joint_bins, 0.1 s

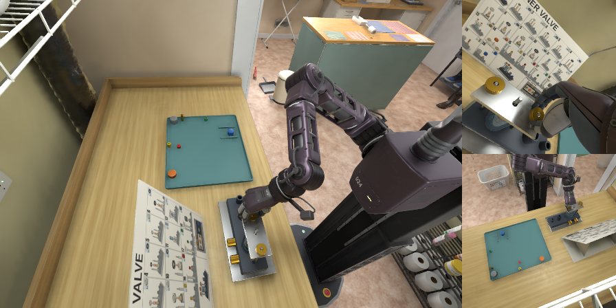R joints 122 13 -113 104 79 -69 96, 505 45 158, 0 0 -100, 100 -4 0, 18, tips 9 23 104, 20 51 104, 7 56 105, -9 36 47, -18 35 43. Torso joints 752. Base. Camera 656 282 723, -17 -63 -76, -98 16 9

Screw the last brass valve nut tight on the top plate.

128 126 128 127 129 125 132 10 128 128 128 128 128 128 128 128 128 128 128 128 128 128 128 128 128 128 128
